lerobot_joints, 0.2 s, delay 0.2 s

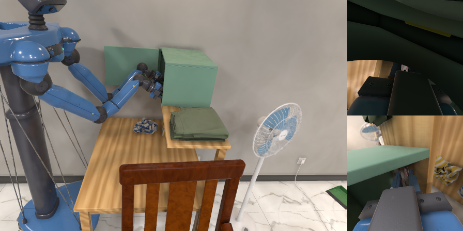R joints -42 42 83 -37 -75 121, 684 158 365, 87 1 -49, -49 -7 -87, 21. L joints 17 30 111 5 -86 90, 682 384 365, 80 16 -58, 55 18 81, 22. Torso joints 657. Base. Camera 528 -1119 932, 14 87 -47, 99 -10 10
{"right_j1.pos": -42.3, "right_j2.pos": 42.0, "right_j3.pos": 82.6, "right_j4.pos": -36.9, "right_j5.pos": -75.0, "right_j6.pos": 121.0, "right_grip.pos": 23, "left_j1.pos": 17.4, "left_j2.pos": 29.7, "left_j3.pos": 110.7, "left_j4.pos": 4.9, "left_j5.pos": -86.0, "left_j6.pos": 90.3, "left_grip.pos": 23, "t1.pos": 657.1, "forward.pos": 0.0, "left.pos": 0.0, "turn_left.pos": 0.0}

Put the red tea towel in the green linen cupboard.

{"right_j1.pos": -44.3, "right_j2.pos": 38.2, "right_j3.pos": 89.8, "right_j4.pos": -37.8, "right_j5.pos": -78.6, "right_j6.pos": 118.7, "right_grip.pos": 26, "left_j1.pos": 18.3, "left_j2.pos": 26.4, "left_j3.pos": 117.6, "left_j4.pos": 6.2, "left_j5.pos": -89.4, "left_j6.pos": 90.5, "left_grip.pos": 24, "t1.pos": 656.8, "forward.pos": -0.3, "left.pos": -0.1, "turn_left.pos": 0.0}
